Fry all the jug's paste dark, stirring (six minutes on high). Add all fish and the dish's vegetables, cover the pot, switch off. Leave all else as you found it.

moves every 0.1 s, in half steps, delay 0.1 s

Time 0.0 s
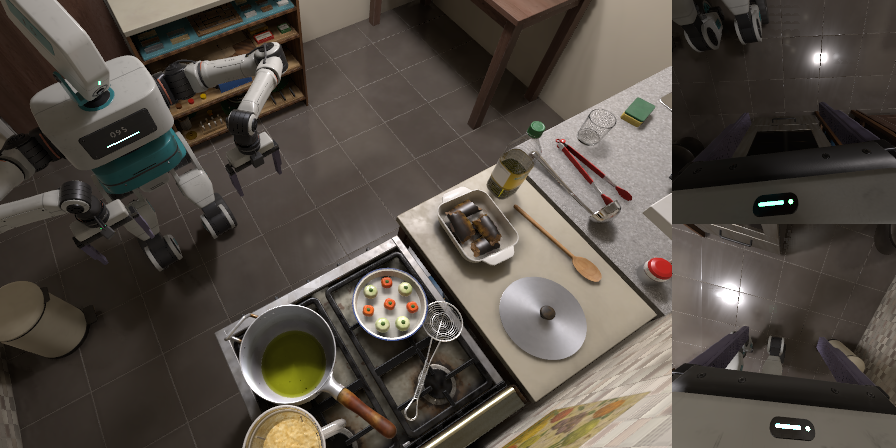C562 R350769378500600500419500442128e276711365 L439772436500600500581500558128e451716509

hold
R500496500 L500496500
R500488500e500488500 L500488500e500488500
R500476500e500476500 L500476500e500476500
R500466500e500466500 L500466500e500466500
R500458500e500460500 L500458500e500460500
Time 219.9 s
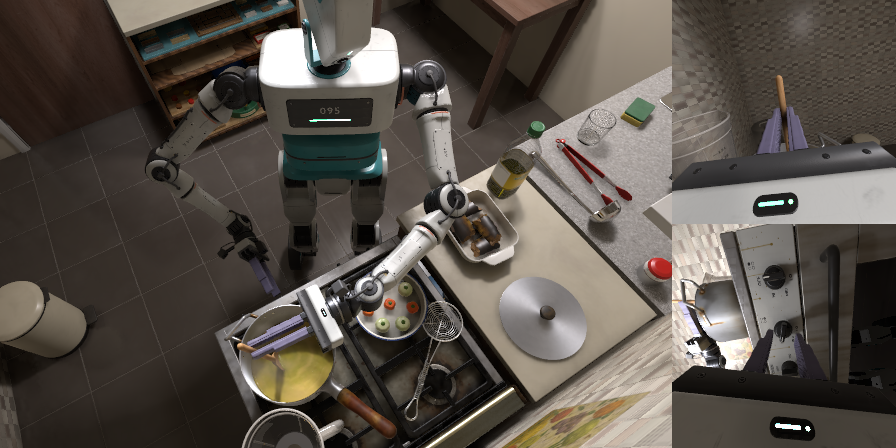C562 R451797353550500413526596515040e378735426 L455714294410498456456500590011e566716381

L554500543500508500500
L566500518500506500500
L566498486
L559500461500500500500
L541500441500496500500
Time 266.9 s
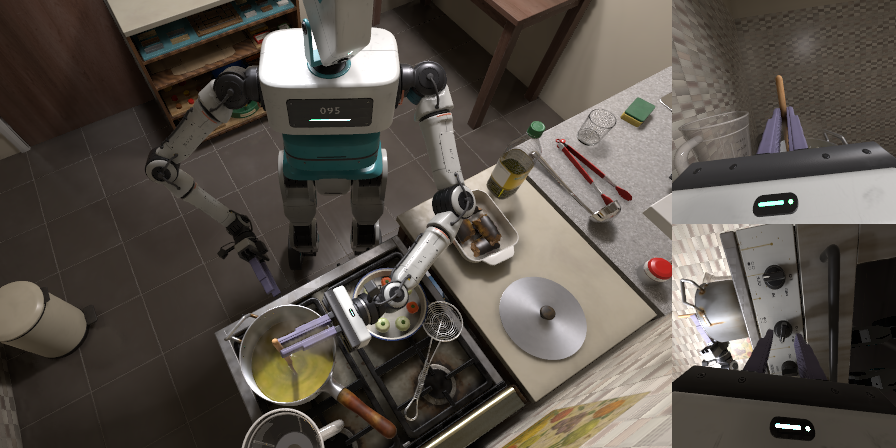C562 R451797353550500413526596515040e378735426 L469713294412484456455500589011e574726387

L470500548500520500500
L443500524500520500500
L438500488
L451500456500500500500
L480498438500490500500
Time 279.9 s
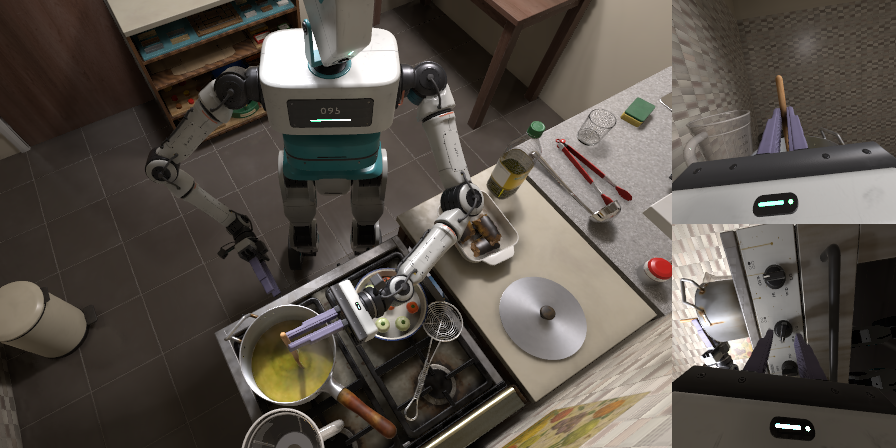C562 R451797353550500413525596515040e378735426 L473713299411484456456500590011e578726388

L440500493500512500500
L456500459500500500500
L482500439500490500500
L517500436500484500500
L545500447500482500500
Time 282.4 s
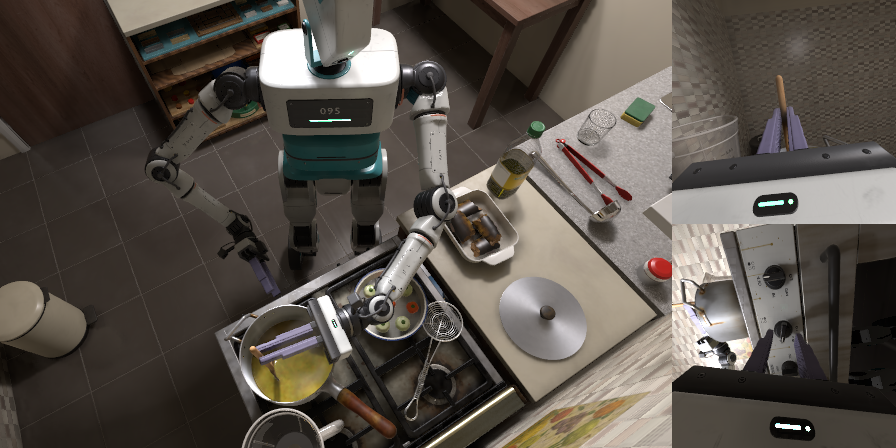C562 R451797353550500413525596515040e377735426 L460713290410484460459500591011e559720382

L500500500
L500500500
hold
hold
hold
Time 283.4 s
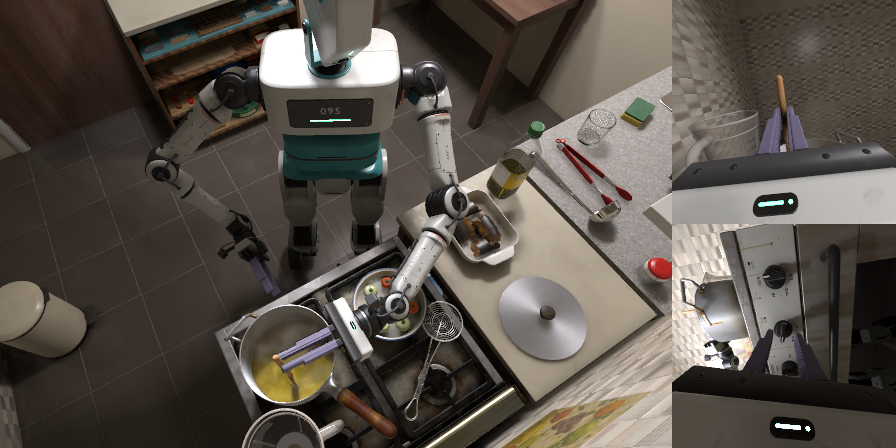C562 R451797353550500413525596515040e378735426 L472713288413484453452500588011e569723384

L517500565500506500500
L485500563500514500500
L458500550500518500500
L440500519499518502500
L441498487499514502500e437480470
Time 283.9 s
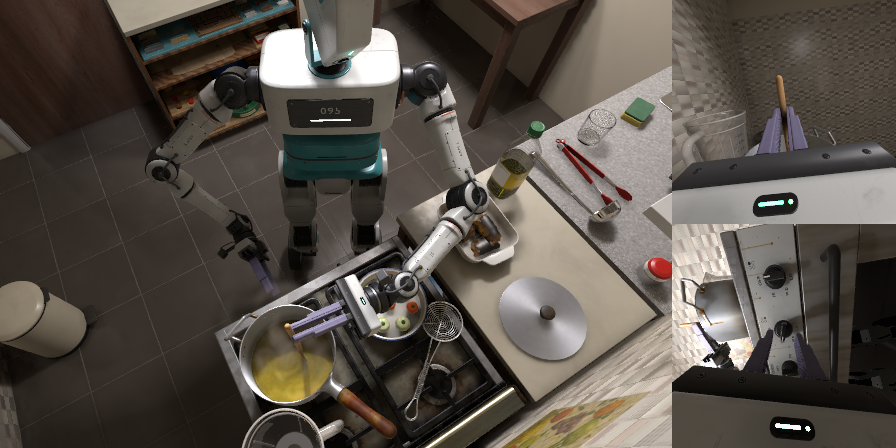C562 R451797353550500413525596515040e377735426 L473713303410485459459500591011e581726389

L468500457500498500500
L503500445501484498500
L538498466500480500500
L555498497500482500500
L542502534500496500500
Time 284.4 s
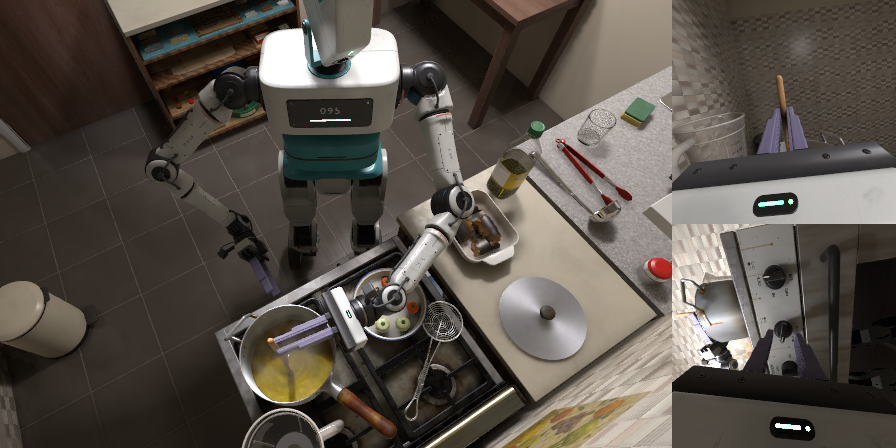C562 R451797353550500413526596515040e378735426 L469713294411484456456500590011e572724385

L513500559500512500500
L475500557500520500500
L446500538498518499500
L432500507500512500500
L436500476500506500500
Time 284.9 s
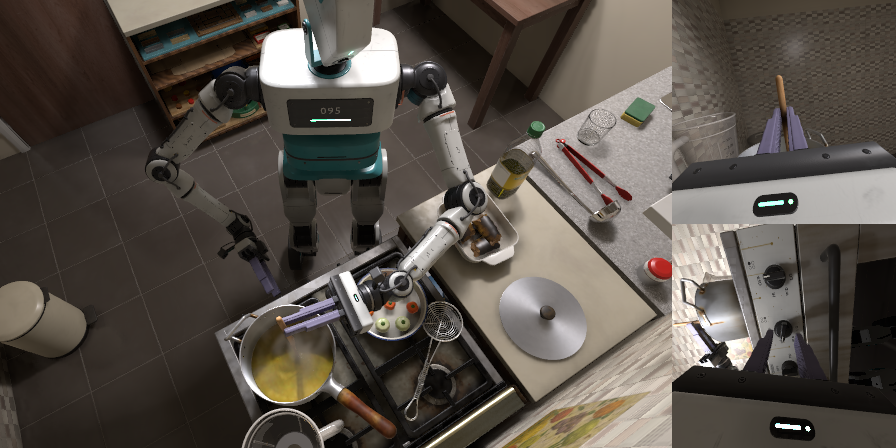C562 R451797353550500413525596515040e378735426 L469713306408484463463500593011e579725388

L456500450500498500500
L477498435500492500500
L504498431500488500500
L528500436500486500500
L551500449500486500500
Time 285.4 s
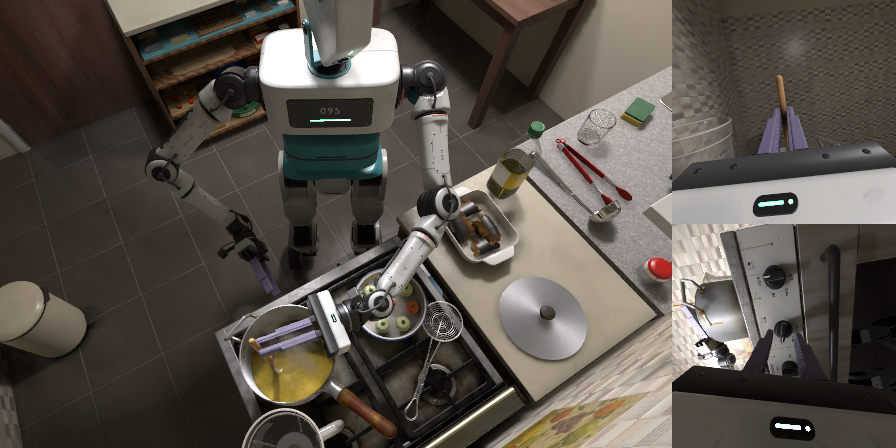C562 R451797353550500413526596515040e378735426 L459713293409484462461500592011e561721382

L563502467500488500500
L570500492500490500500
L570500513500492500500
L561500536e585514526
L547500554500502500500e580512530
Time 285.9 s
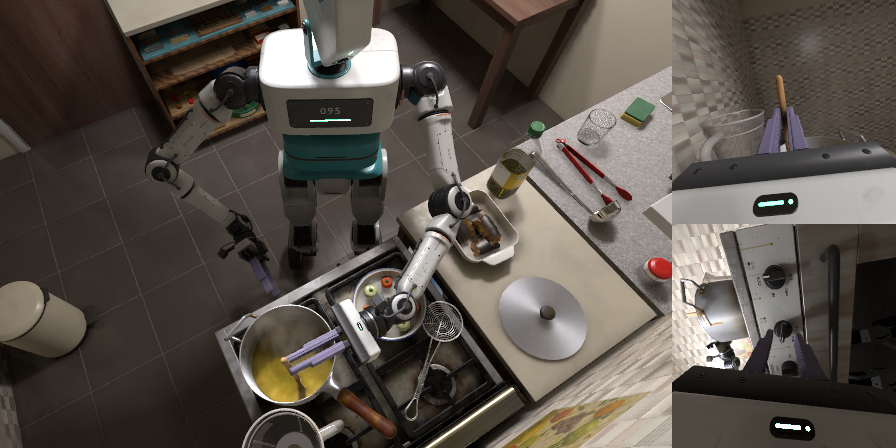C562 R451797353550500413525596515040e378735426 L476713287414485452451500587011e571723384

L525500566500506500500e565512531
L506498571499508502500
L481500568499510502500
L463500560500512500500
L445500545500514500500
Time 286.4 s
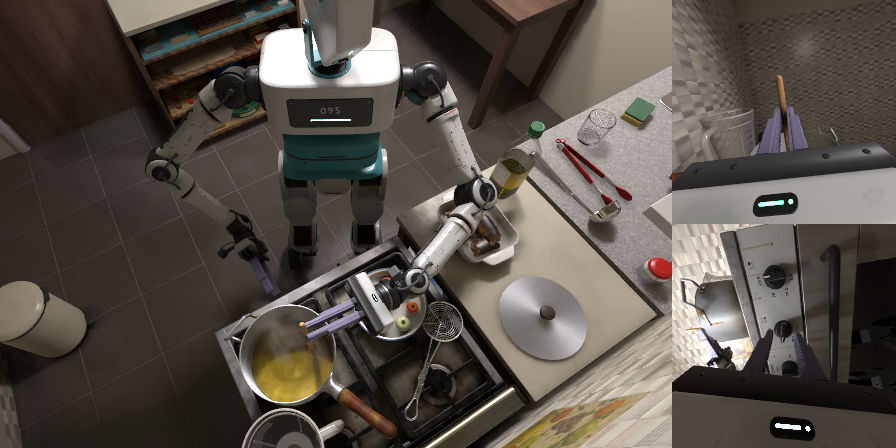C562 R451797353550500413525596515040e378735426 L481713304412484456455500589011e587726392

L435498528500514500500
L429500506500510500500
L433500484500506500500
L445500460
L461500443
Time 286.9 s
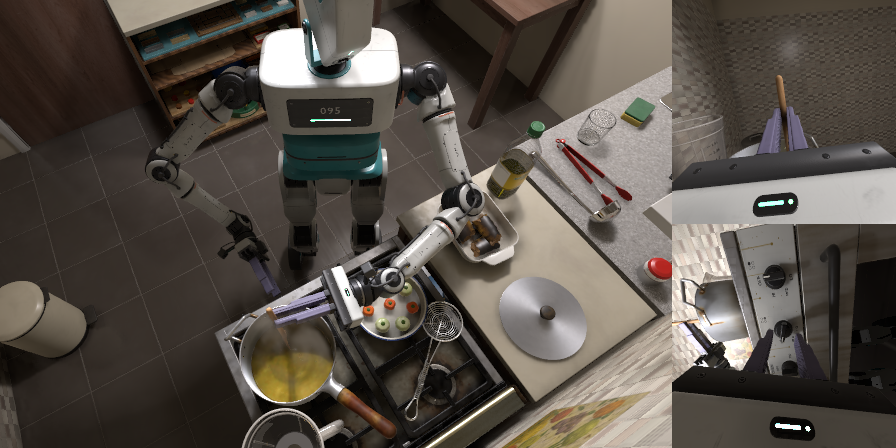C562 R451797353550500413525596515040e378735426 L465713309408484465464500593011e577726388

L487500432501494498500
L511500431501488498500
L536498443500484500500
L555500460500484500500
L567500490500486500500
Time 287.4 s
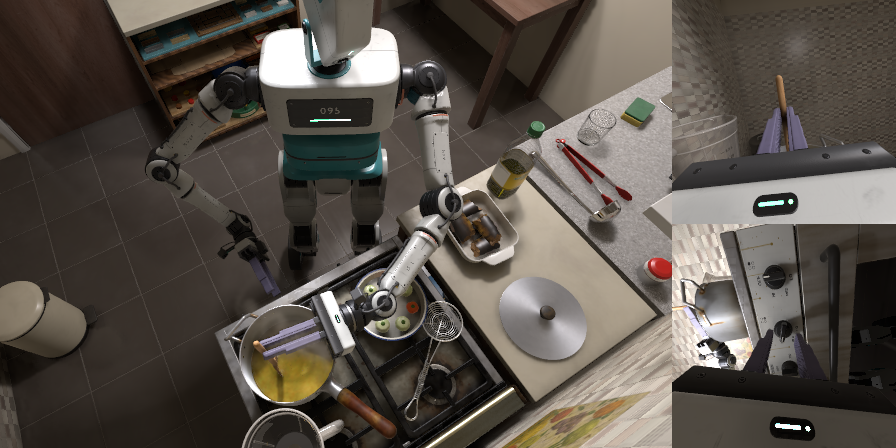C562 R451797353550500413526596515040e378735426 L461713293409485461461500592011e564722383

L563500521500490500500
L536500549500500500500
L506500561499510502500e544506518
L469500546499520502500e500492496
L448500518500522500500e459484479
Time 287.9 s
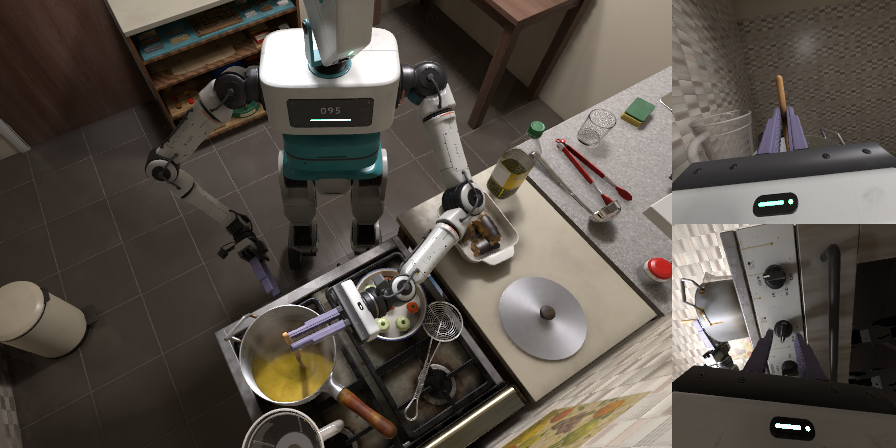C562 R451797353550500413525596515040e378735426 L474713299412484455455500589011e580725388

L453500479500508500500
L477500450500490500500
L518500449500482500500
L552500467501480498500
L563500504
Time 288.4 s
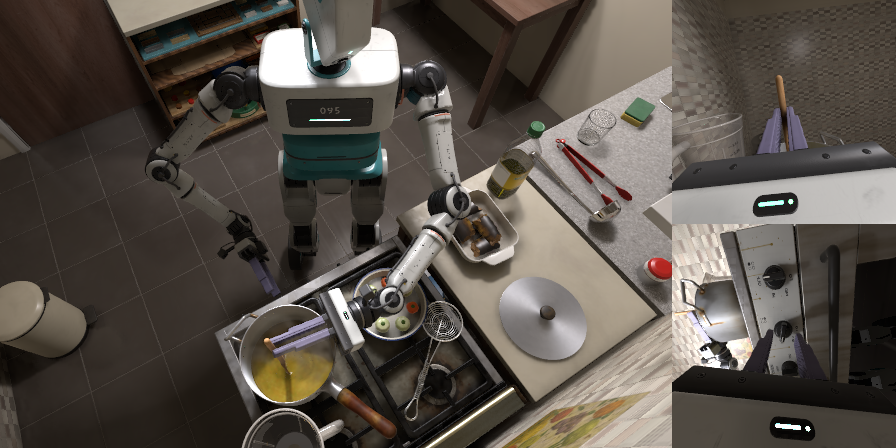C562 R451797353550500413526596515040e378735426 L467713293411484458457500590011e569723384

L554498537
L526500558499506502500
L496500568499514502500
L467500560500516500500
L451500547500514500500
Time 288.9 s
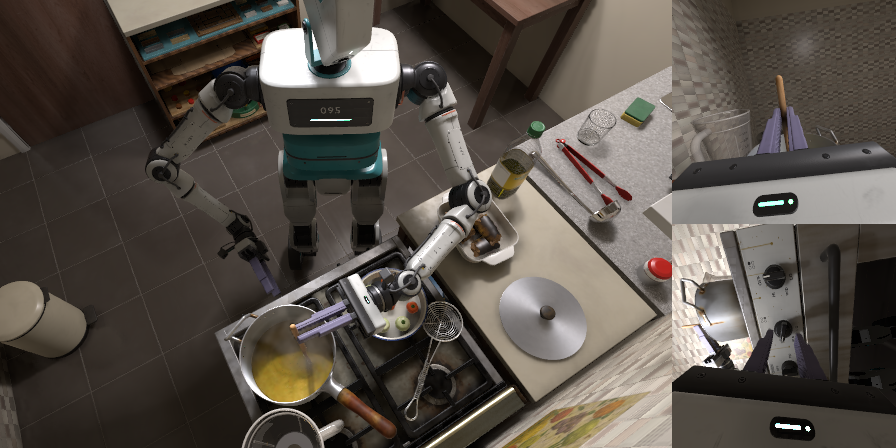C562 R451797353550500413525596515040e378735426 L477713303411484457456500590011e584726391

L463498526500510500500
hold
L500500500
hold
hold
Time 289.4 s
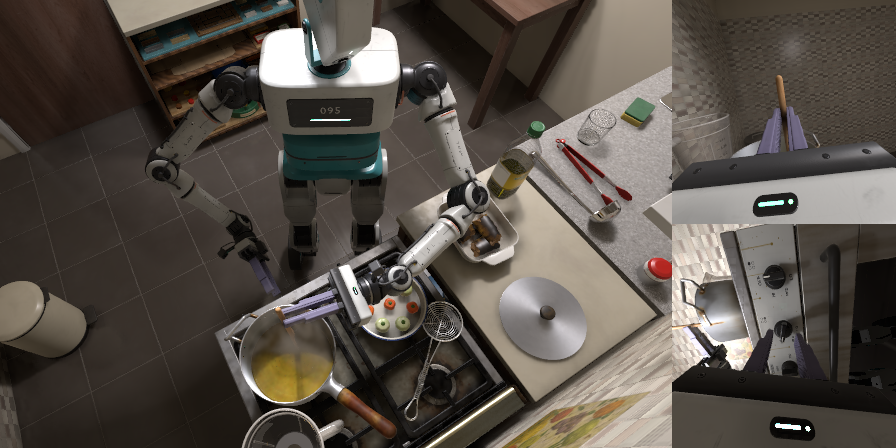C562 R451797353550500413525596515040e378735426 L470713309408485463463500593011e582726390

hold
hold
L470500494500502500500
L439500486500506500500
L433500469
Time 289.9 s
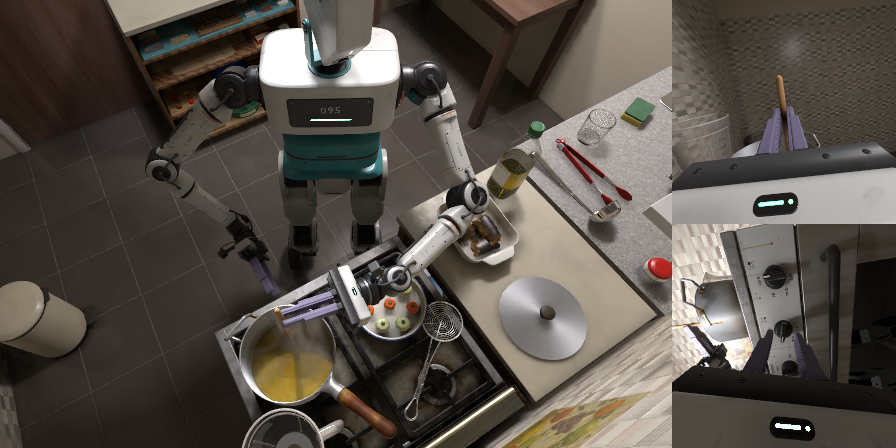C562 R451797353550500413525596515040e378735426 L468713309408485464464500593011e580726389

L449500451500498500500
L474498437500494500500
L494500431500492500500
L515500431500488500500
L536500437500486500500
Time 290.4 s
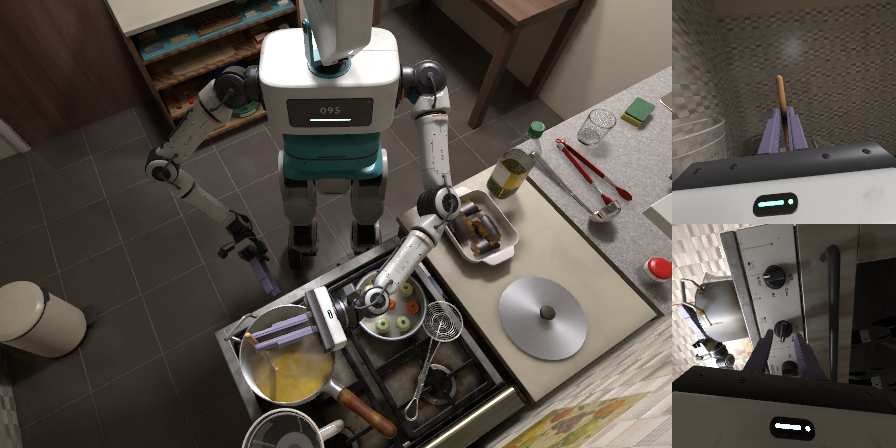C562 R451797353550500413525596515040e378735426 L456713297408484464464500593011e560722382

L556500452500488500500e513486494
L567500469500488500500
L570500492500490500500
L569500515500494500500
L560500537500496500500
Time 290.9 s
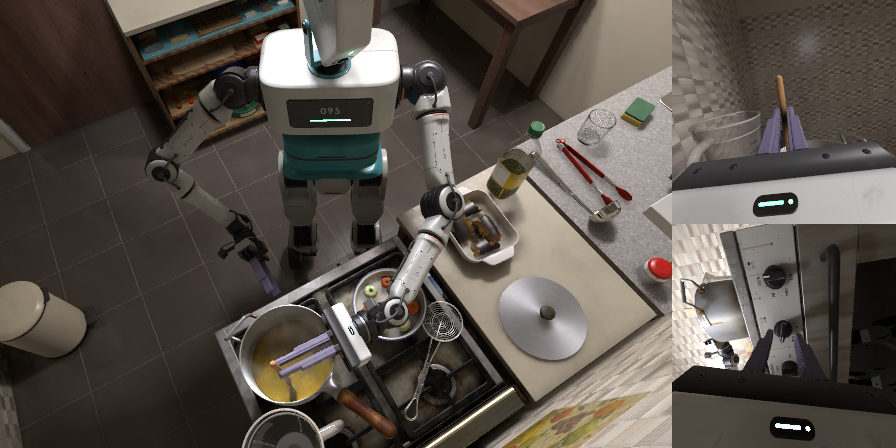C562 R451797353550500413525596515040e378735426 L471713285413484454453500588011e566720382

L545500553500500500500
L523500565500504500500
L504500571499508502500
L479500567499512502500
L458498556500514500500
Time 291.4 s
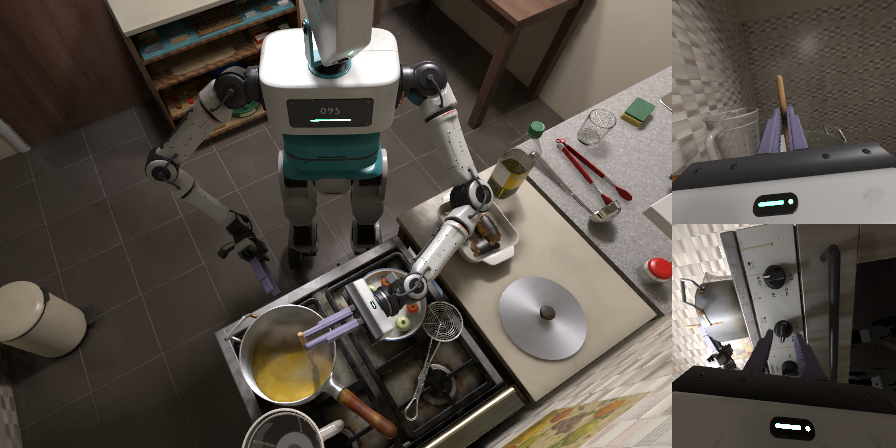C562 R451797353550500413525596515040e378735426 L481713297413485453452500588011e585726391

L440500536500514500500
L432500513500514500500
L434502486500510500500
L445500460500506500500
L472498441500498500500
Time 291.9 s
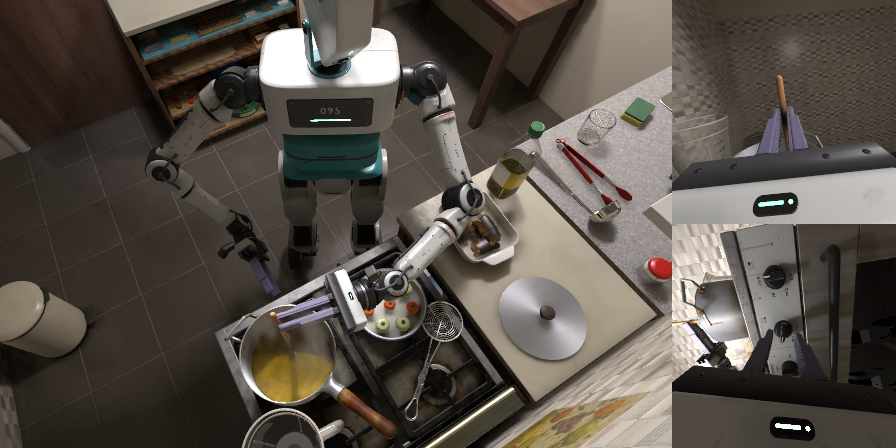C562 R451797353550500413525596515040e378735426 L466713306408484465464500593011e577726387

L502498436500488500500
L535500450501480498500
L557500471501478498500
L554500511e561510520
L534500544499502502500e558508521
